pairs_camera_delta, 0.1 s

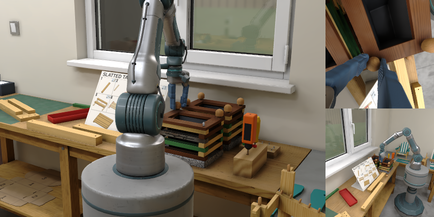R 48 -9 1777, -1 96 26, -93 9 -36, 29. Base. Camera 647, 0 -96 -27

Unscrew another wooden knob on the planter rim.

position x=+5 y=-1 z=-6 rotation rx=-0.5 ry=-29.4 rz=-8.0 grip=-10 | base forward=+0 left=+0 turn_left=+0.0
